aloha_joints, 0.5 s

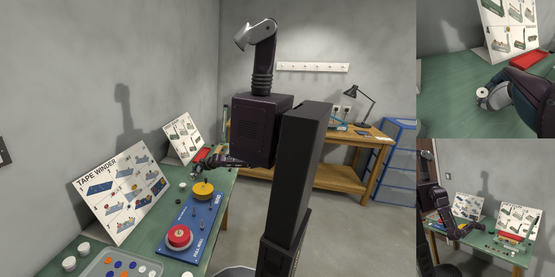R joints 0 24 -24 93 -3 -37 84, 482 -147 23, 34 49 -80, 82 -57 0, 7, tips 13 25 105, 13 52 106, 5 37 63, -9 34 55, -18 33 50. Torso joints 792. Base. Camera -209 622 686, 56 -74 -38, -80 -60 1
[0.004, 0.415, -0.416, 1.615, -0.048, -0.651, 1.465, 0.09, 0.013, 0.025, 0.105, 0.013, 0.052, 0.106, 0.005, 0.037, 0.063, -0.009, 0.034, 0.055, -0.018, 0.033, 0.050, 0.792, 0.000, 0.000, 0.000]

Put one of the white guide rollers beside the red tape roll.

[0.002, 0.441, -0.420, 1.675, -0.018, -0.693, 1.454, 0.00, 0.014, 0.039, 0.100, 0.015, 0.039, 0.100, 0.005, 0.037, 0.059, -0.009, 0.034, 0.052, -0.017, 0.033, 0.047, 0.792, 0.000, 0.000, 0.000]
